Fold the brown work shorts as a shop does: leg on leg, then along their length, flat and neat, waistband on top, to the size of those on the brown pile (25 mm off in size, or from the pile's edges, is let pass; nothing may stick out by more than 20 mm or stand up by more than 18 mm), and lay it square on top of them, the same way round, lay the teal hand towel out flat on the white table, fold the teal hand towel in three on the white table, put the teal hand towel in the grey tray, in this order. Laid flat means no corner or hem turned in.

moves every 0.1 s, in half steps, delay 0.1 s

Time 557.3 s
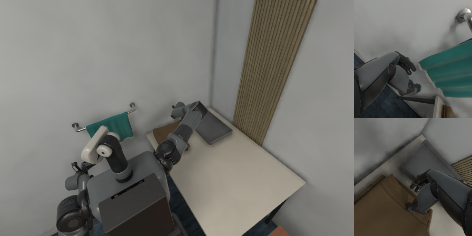C540 R498745516476596484580529553044t517517624i526577625m506577624r485577621e517647435 L348719416552525582582457462040t517481624i526425625m506425625r485424621e377733290

R500512500
hold
R500500500
hold
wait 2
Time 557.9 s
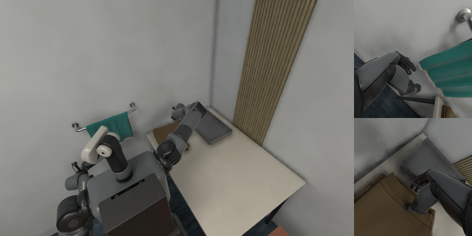C540 R498747516476596484580529553044t517517624i526577625m506577624r485577621e516648435 L348719416552525582582457462040t517481624i526425625m506425625r485424621e377733290

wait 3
R498502499498500504500t500506500i500495500m500495500r500495500
R498502499495500509500
R496502498495500509500i500495500m500495500r500495500
R496500498t500504500i500495500m500495500r500495500
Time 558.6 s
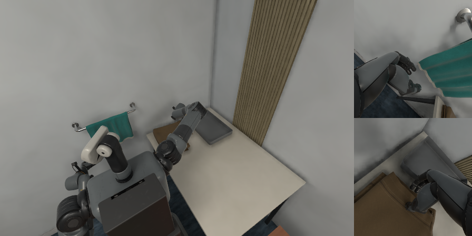C540 R497747516472594482579533552036t517521624i526573625m506573624r485573621e516648435 L348719416552525582582457462040t517481624i526425625m506425625r485424621e377733290

R495498497501500498500t500504500i500495500m500495500r500495500
R493496496505500491500t500504500i500495500m500495500r500495500
R494494494509500484500t500504500i500495500m500495500r500495500
R494492494513500480500t500505500i500495500m500495500r500495500
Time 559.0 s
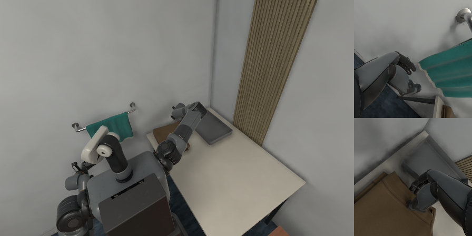C540 R496747515476596484580529553026t517525624i525567625m506567624r486567621e517647435 L348719416552525582582457462040t517481624i526425625m506425625r485424621e377733290

R491494495515500476500i499495500m500495500r500495500
R491496495515500476500t500505500i499494500m500495500r500495500
R491496495513500480500t500505500i499494500m500495500r500495500
R491496495510500485500t500506500i499494500m500495500r500495500
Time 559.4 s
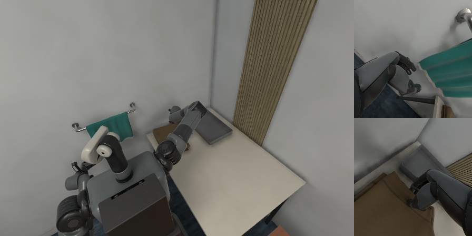C540 R495745514492600495583510555015t517529624i525561625m506561625r486561621e516647435 L348719416552525582582457462040t517481624i526425625m506425625r485424621e377733290

R493498496508500489500t500506500i499494500m500495500r500495500
R493500496504500493500t500506500i499493500m500495500r500495500
R496500495t500507500i499493500m500495500r500495500
R496500498499500502500t500507499i499492498m500494499r500495500
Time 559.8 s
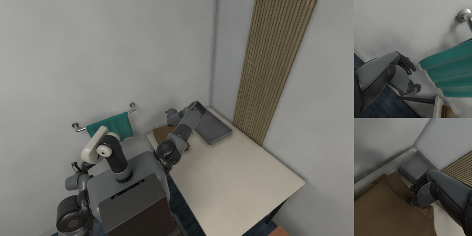C540 R494745513499600499584501555004t516535624i524555626m506555625r487555621e515647436 L348719416552525582582457462040t517481624i526425625m506425625r485424621e377733290

R496500498t501508499m500494499r500495500
R496500498501500498500t501504499i500497499m500494499r500495500
Rt502519494i499490496m500495497
R498502499501500498500t504533486i498481492m500491495
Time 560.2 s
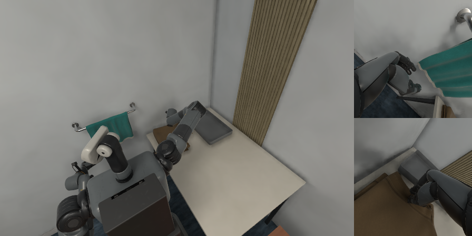C540 R493745513500600500584501555000t516535625i524551625m506552626r487549621e515647436 L348719416552525582582457462040t517481624i526425625m506425625r485424621e377733290

R499502497502500496500t507543478i498475488m500488493
R499500497503500495500
hold
hold
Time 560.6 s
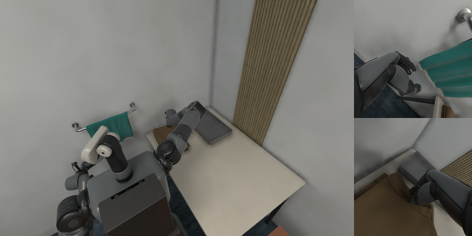C540 R493745513502600501584498555000t515537625i524550625m506552625r487548621e515647436 L348719416552525582582457462040t517481624i526425625m506425625r485424621e377733290

hold
R500500500499500502500t506536482i498480490m500491494r500502500
R502500501497500505500t503515493i500498498m500505498r499508500
R504500502496500507500t502487499i502520501m500520499r498527502
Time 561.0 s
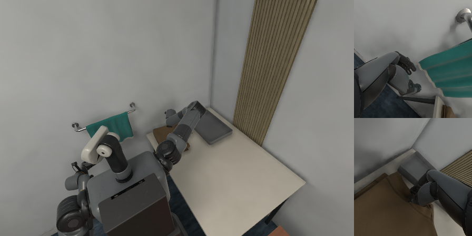C540 R493745513500600500584499555000t515538624i524553626m506554625r487551621e515647436 L348719416552525582582457462040t517481624i526425625m506425625r485424621e377733290

R505500503497500505500t501476500i502525499m500524500r498527500
R505500503498500504500t501472500i503526498m500520500
R505500503498500504500t500485500i501512499m500509500
R507500504t500496500i500503500
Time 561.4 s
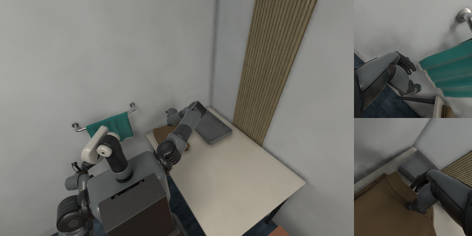C540 R494745513497600498584503555048t517515623i527579624m506578624r485577621e516647435 L348719416552525582582457462040t517481624i526425625m506425625r485424621e377733290

R506500506
R504500505
R505500503498500504500t500501500
R507500504
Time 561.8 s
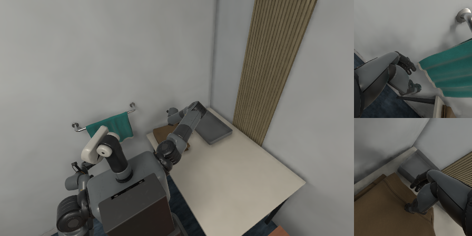C540 R495745514496600498584505555047t517515624i526578625m506578624r485578621e516647435 L348720416552525582582457462040t517481624i526425625m506425625r485424621e377733290

R507500504498500504500
R507500504497500505500
R507500504494500506500
R504502505494500506500
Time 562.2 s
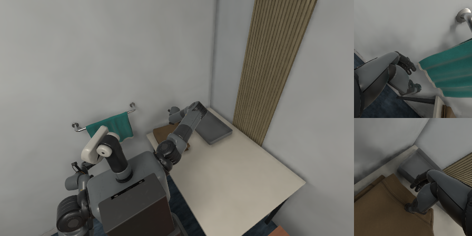C540 R497745515492600495583509554047t517515624i526578625m506578624r485578621e517647435 L348719416552525582582457462040t517481624i526425625m506425625r485424621e377733290

R504502505496500507500
R507502504494500511500
R508504502491500513500
R505506503488500518500
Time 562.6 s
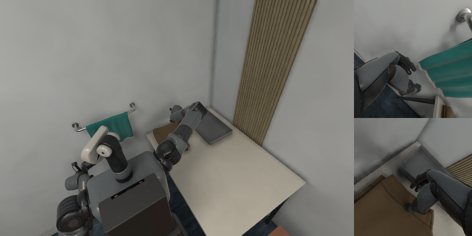C540 R498746516485598490582518554047t517515624i526578625m506578624r485578621e517647435 L348719416552525582582457462040t517481624i526425625m506425625r485424621e377733290

R502506501487500520500
R502506501486500522500
R500506500486500522500
R500506500488500518500
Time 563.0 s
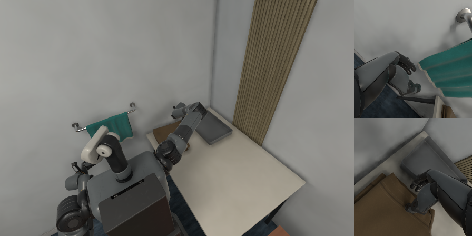C540 R498747516469593480578537551046t517515624i526578625m506578624r485578621e517649435 L348719416552525582582457462040t517481624i526425625m506425625r485424621e377733290

R498504499490500515500
R495502497495500509500
R491502495498500504500
R489500494
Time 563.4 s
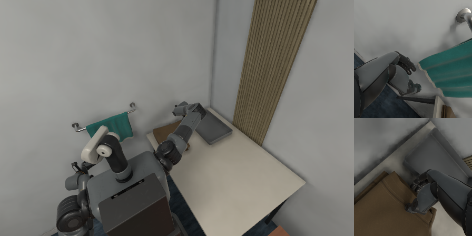C540 R496748515463589475575545549046t517515624i526578625m506578624r485578621e516650436 L348719416552525582582457462040t517481624i526425625m506425625r485424621e377733290

R489500494
R493498496
R496498495
Ri500499500
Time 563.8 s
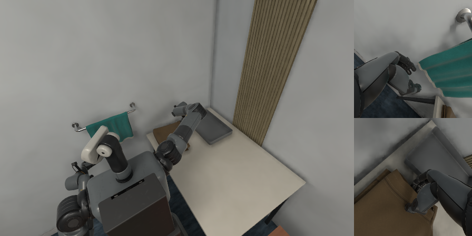C540 R495747514463589475575545549047t517515624i526579625m506578624r485578621e517650436 L348719416552525582582457462040t517481624i526425625m506425625r485424621e377733290

R498500499
hold
Ri500498500
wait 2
R499498497501500498500t500505500i499495500m500495500r500495500
R501496494503500495500
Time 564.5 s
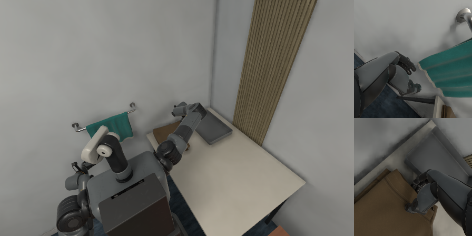C540 R495747514463590476575544549045t517516624i526579625m506577624r485577621e517649435 L348719416552525582582457462040t517481624i526425625m506425625r485424621e377733290

R501494494506500489500t500505500m500495500r500495500
R499492497510500485500t500504500i500501500m500495500r500495500
R496492498511500483500t500504500i500502500m500498500r500495500
R496492498512500482500t500504500m500501500r500495500
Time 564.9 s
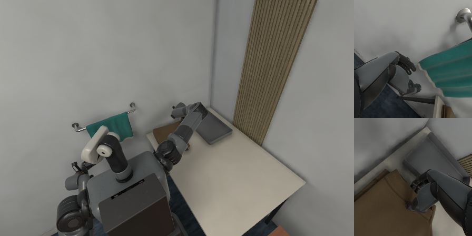C540 R495746513472594482579533552036t517522624i526577625m506571624r485570621e518648434 L348719416552525582582457462040t517481624i526425625m506425625r485424621e377733290

R496494498513500480500t500504500r500494500
R495494497512500482500t500504500r500494500
R493496496511500483500t500504500r501494500
R493496496510500485500t500504500r501494500
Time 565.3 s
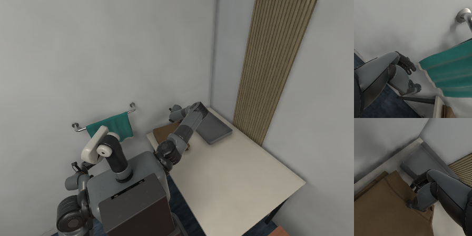C540 R494745513486599491582517554032t517527624i526578625m506573625r486563621e518647434 L348719416552525582582457462040t517481624i526425625m506425625r485424621e377733290

R493498496507500488500t500504500r501494500e494496503
R495500497506500489500t500504500r501494499e491494504
R495500497504500493500t500504500r501494499
R495500497502500496500t500504500r501494500
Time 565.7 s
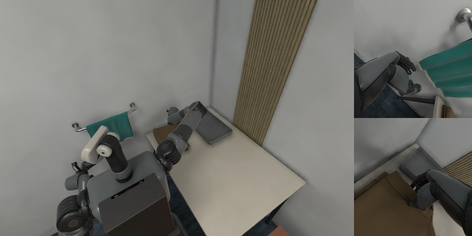C540 R493745512493600495583508555028t517531624i526578625m506573625r487556621e517647435 L348720416552525582582457462040t517481624i526425625m506425625r485424621e377733290

Rt500504500
Rt500504500r500495500
R500498500t500505500r501494499
Rt500505500
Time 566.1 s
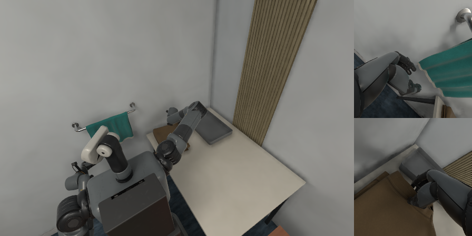C540 R493745512494600496583508555024t517535624i526578625m506573625r487551621e517647435 L348719416552525582582457462040t517481624i526425625m506425625r485424621e377733290

Rt500505500
R502500501t500506500
Rt500506499
Rt500507499
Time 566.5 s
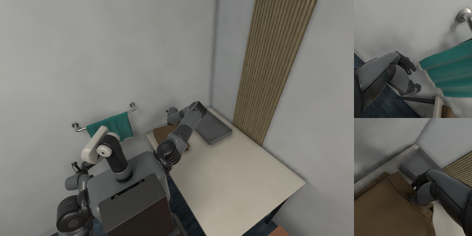C540 R493744513494600496583508555019t517540624i526578625m506573625r487549621e517646435 L348719416552525582582457462040t517481624i526425625m506425625r485424621e377733290

R500498500501500498500t501509497i500495499m500498499r499516500
Rt503521491i499487498m500494499r498521500
Rt505531483i498480496m500490497r498517500
Rt504528483i499482495m500490497r499507500
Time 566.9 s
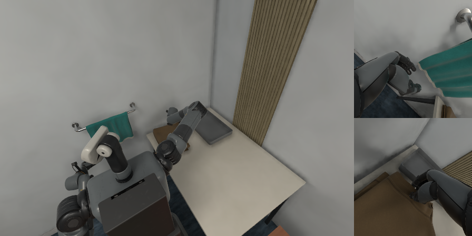C540 R493744513494600496583507555000t518556619i526569624m506569624r486567621e517646435 L348719416552525582582457462040t517481624i526425625m506425625r485424621e377733290

Rt504522487r500501500
Rt504519488m500491497r500499500
hold
R498492499
R498484499499500502500
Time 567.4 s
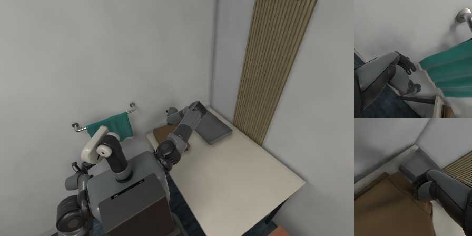C540 R493744513495600496583507555000t518559617i526570624m506569624r486568621e517646435 L348720416552525582582457462040t517481624i526425625m506425625r485424621e377733290

R496478498
R495476497499500502500
R493474496499500502500
R492472498499500502500
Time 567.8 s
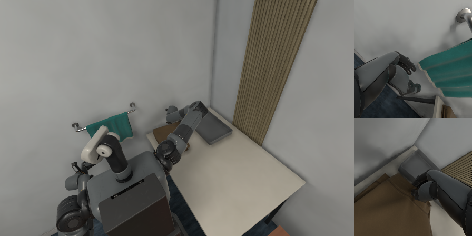C540 R492739512493600496583508555000t518559617i526570624m506569624r486568621e519645433 L348719416552525582582457462040t517481624i526425625m506425625r485424621e377733290

R492470498499500502500
R490468497499500502500
R489468496497500501500
R487466495
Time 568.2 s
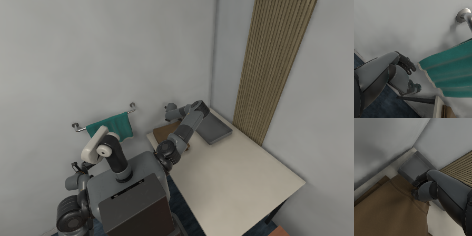C540 R490733511492600495583510555000t518559617i526570624m506569624r486568621e520643432 L348719416552525582582457462040t517481624i526425625m506425625r485424621e377733290

R485466494499500502500
R483464493
R481464494
R477464492
